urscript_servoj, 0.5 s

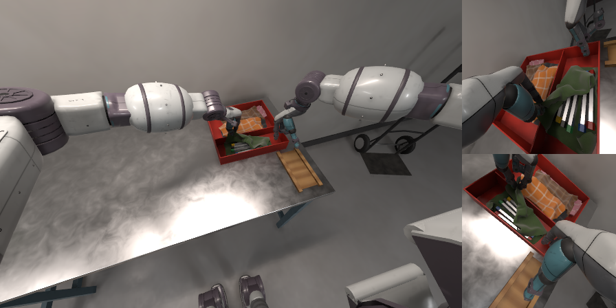R joints 89 70 -88 108 78 -70 29, 569 -375 105, -50 -5 -86, 84 18 -50, 83, tips 21 -14 152, 22 126 154, 9 54 93. L joints 100 18 -106 91 54 -41 45, 707 -167 78, 0 -1 -100, -69 72 -1, 0, tips 22 -48 152, 26 -67 154, 9 -56 79. Torso joints 512. Base. Head -14 54. Camera 164 -18 673, 56 -14 -81, -25 -97 0
servoj([1.5602, 1.2232, -1.5327, 1.8889, 1.3585, -1.2203, 0.5056]) # right
rq_move(77) # right
set_thumb([0.021, -0.014, 0.152]) # right
set_index([0.022, 0.126, 0.154]) # right
set_middle([0.009, 0.054, 0.093]) # right
servoj([1.7394, 0.3210, -1.8443, 1.5945, 0.9454, -0.7212, 0.7848]) # left
rq_move(255) # left
set_thumb([0.022, -0.048, 0.152]) # left
set_index([0.026, -0.067, 0.154]) # left
set_middle([0.009, -0.056, 0.079]) # left
set_torso([0.512])
set_base([0.000, 0.000, 0.0000])
set_head([-0.2502, 0.9512])

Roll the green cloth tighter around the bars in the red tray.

set_index([0.021, 0.129, 0.153]) # right
servoj([1.7648, 0.3385, -1.8487, 1.6223, 1.0037, -0.6994, 0.7044]) # left
set_thumb([0.025, -0.076, 0.140]) # left
set_index([0.030, -0.040, 0.141]) # left
set_middle([0.009, -0.055, 0.079]) # left
set_head([-0.2481, 0.9511])
